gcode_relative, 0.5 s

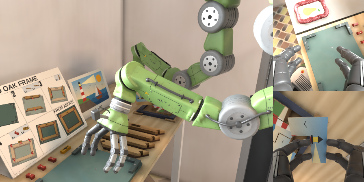R 344 -517 66, 1 -1 -100, 99 12 1, 33, tips 19 -24 130, 18 25 130, -18 25 129, -18 -24 130. L 501 132 133, 36 31 -88, 64 -77 0, 91, tips 18 54 147, 18 -53 147, -18 -54 147, -18 54 147. Base. Camera 448 763 570, -7 -94 -34, -100 7 2

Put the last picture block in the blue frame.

T1 G91 G1 X-58.2 Y-4.7 Z-12.4 A-0.1 B-0.2 C-30.5 S18.0
T2 G91 G1 X0.0 Y0.0 Z0.0 A0.0 B0.0 C0.0 S91.1
